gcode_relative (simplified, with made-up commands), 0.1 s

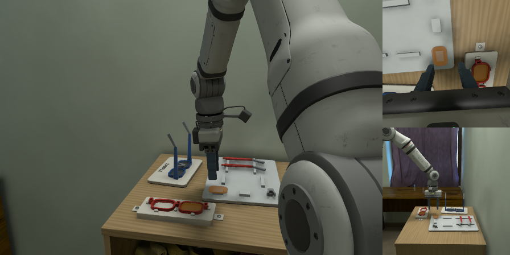R 548 -204 981, -5 -6 -100, -74 67 0, 46. Base. Camera -61 241 1310, 82 -51 -27, -53 -85 0

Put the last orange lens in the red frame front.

G91 G1 X1.5 Y-2.4 Z-1.7
